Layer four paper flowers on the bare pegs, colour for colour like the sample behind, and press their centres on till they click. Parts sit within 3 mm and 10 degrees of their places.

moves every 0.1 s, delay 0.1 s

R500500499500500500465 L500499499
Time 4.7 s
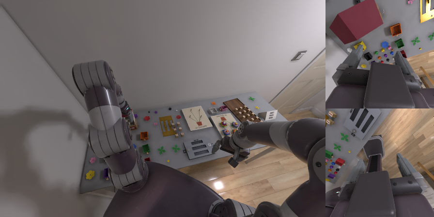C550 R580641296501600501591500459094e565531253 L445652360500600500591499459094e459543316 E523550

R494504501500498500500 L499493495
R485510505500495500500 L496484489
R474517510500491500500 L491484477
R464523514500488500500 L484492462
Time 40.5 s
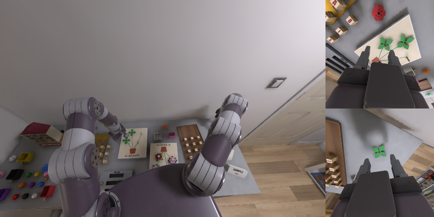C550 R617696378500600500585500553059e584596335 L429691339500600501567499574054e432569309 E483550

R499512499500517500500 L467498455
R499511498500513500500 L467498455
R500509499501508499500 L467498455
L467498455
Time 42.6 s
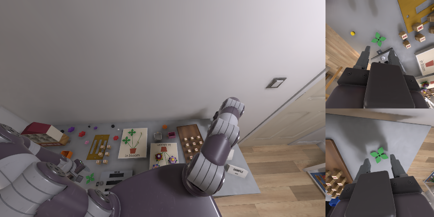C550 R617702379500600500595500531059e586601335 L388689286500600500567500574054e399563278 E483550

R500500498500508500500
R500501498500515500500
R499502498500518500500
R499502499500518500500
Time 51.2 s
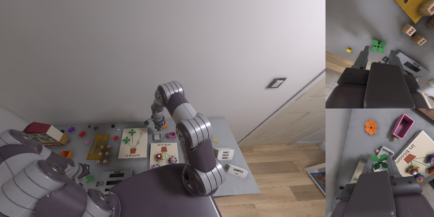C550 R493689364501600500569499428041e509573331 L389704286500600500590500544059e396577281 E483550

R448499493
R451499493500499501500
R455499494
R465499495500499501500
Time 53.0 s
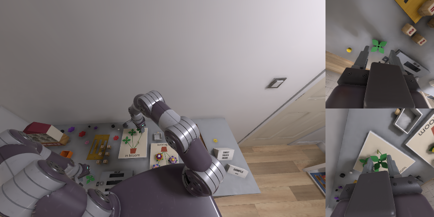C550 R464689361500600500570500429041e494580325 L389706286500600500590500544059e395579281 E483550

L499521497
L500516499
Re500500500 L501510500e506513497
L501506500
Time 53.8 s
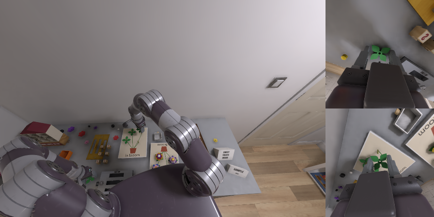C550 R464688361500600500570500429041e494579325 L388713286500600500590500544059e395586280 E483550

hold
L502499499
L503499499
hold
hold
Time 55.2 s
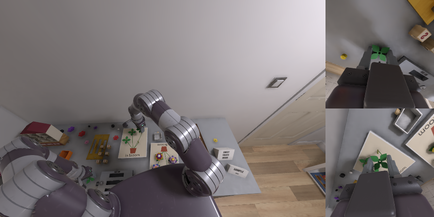C550 R464688361500600500570500429041e494579325 L388713286500600500590500544043e396586280 E483550

hold
L501499499500500500497
hold
hold
hold
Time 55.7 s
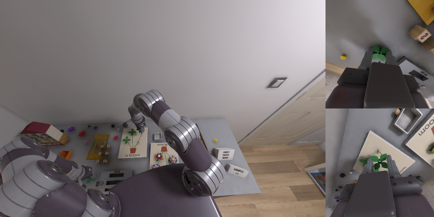C550 R464688361500600500570500429041e494579325 L388713286500600500590500544039e396586280 E483550

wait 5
R509507507500497500500 L501487499
R515513514499494500500e503508507 L502473500e512476494
R511510510e505510509 L506460503e520466491
R505502504 L511454507
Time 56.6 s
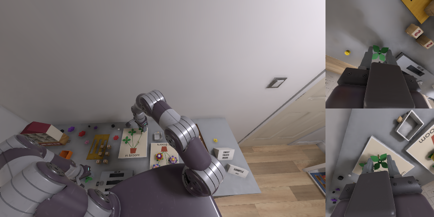C550 R468692365500600499574499433041e496582329 L389703286500600500590500544039e401577278 E483550

R502499499 L521459514
L530470522
L537483529
L542491533
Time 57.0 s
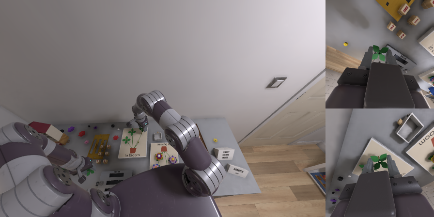C550 R468692365501600500574499433041e496582329 L401690295499600500590501544039e413565282 E483550

L544496534
L543496533
L541497531
L537497528
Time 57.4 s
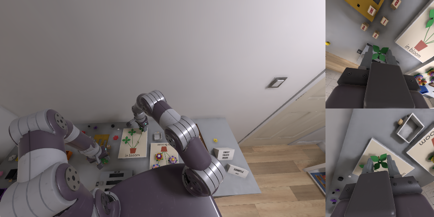C550 R468692365500600499574499433041e495582328 L418688309499600499590501544039e427564291 E483550

L530497522
L523498516
L513499509
hold
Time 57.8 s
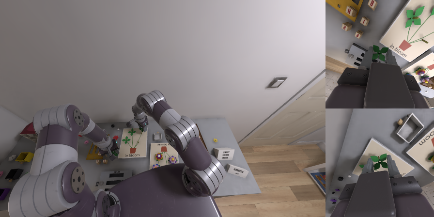C550 R468692365500600499574499433041e495582328 L428688316499600499590501544039e434564295 E483550

hold
L501499499
hold
hold
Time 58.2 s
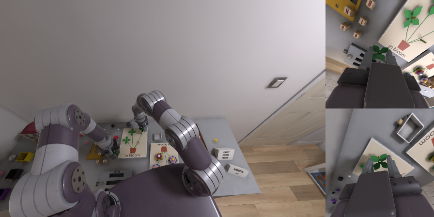C550 R468692365500600499574499433041e495582328 L428688316500600500590500544039e434564295 E483550

hold
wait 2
R494504496
R488509494
R489510494
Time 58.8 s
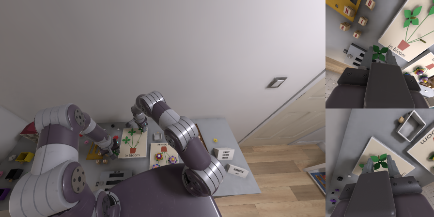C550 R465694364501600499574499433041e493584328 L428688316500600500590500544039e434564295 E483550

R493509495
R497507497
R500505499
hold
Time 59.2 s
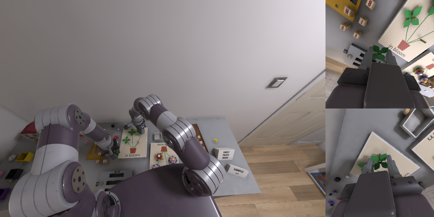C550 R463697363500600499574499433041e492587328 L428688316500600500590500544039e434564295 E483550

hold
hold
R501500499
R501502499
R501503499
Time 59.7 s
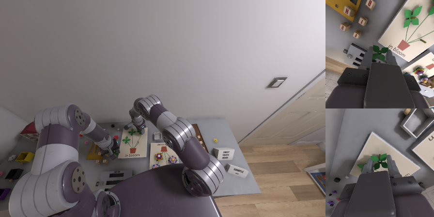C550 R463698363500600499574499433041e492588328 L428688316500600500590500544039e434564295 E483550

R501503499
R501503499
R501505500
R501511499
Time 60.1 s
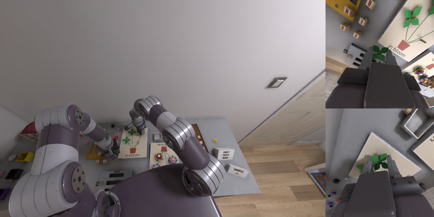C550 R463700363501600499574499433042e491590328 L428688316500600500590500544039e434564295 E483550

R501515499
R501513499
R501507500
R501502500
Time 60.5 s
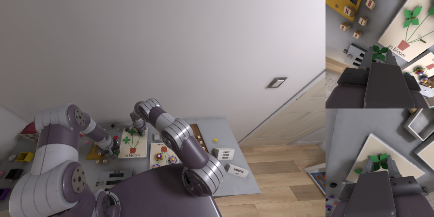C550 R463706362500600499574499433042e491594329 L428688316500600500590500544039e434564295 E483550

hold
hold
hold
R501500499500499500512
hold
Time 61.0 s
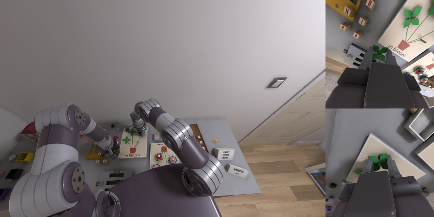C550 R463706363500600499574499433052e491595329 L428688316500600500590500544039e434564295 E483550

hold
hold
R501492499
R501482499
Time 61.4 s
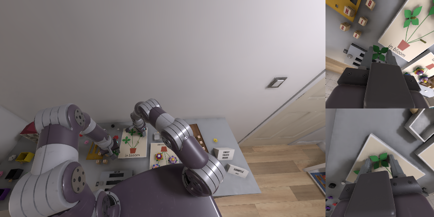C550 R463705362500600499574499433054e491594329 L428688316500600500590500544039e434564295 E483550

R504471500 L505500504500499500500
R510463502 L513500512500496500500
R521467505 L522500521501493500500
R536481507500500500500 L529501529501490500500
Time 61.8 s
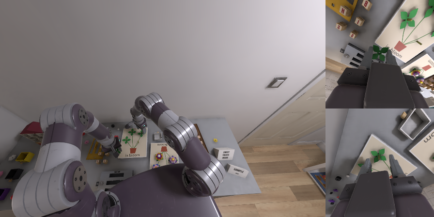C550 R468692364500600500574500433054e496581328 L433688321500600500587500549039e438565298 E483550

R546491509 L534502533500488500500
R548495510 L536502535500488500500
R548497509 L536502535501488500500
R547497509 L535502534501488499500
